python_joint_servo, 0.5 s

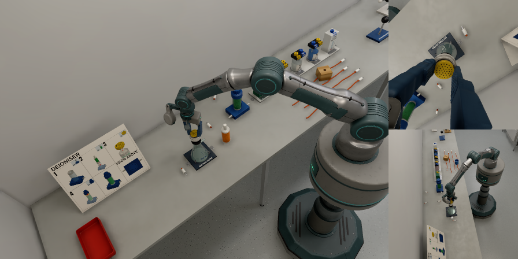R joints 3 59 62 0 54 93, 760 -45 226, 7 -1 -100, 99 -11 7, 38. Torso joints 338. Base. Camera 389 756 1358, 25 -57 -79, -97 -21 -15
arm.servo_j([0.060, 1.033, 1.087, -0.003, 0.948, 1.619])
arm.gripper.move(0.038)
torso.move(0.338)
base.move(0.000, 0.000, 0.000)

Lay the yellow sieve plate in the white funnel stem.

arm.servo_j([0.062, 1.050, 1.079, 0.000, 0.943, 1.617])
arm.gripper.move(0.035)
